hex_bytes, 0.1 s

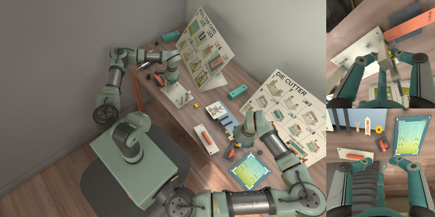R 335 925 329, 0 100 0, 8 0 -100, 45, tips 0 -31 146, 27 15 147, -26 15 147. L 36 1062 772, -3 100 0, -58 -2 81, 17, tips 0 35 145, 5 2 144, -8 3 144. Base. Camera 1110, -1 87 49, 100 1 0

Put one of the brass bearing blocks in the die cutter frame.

800800800800800800AD18008008008008008008008008007FF801824800800800E72800800800800800800800800800800800800
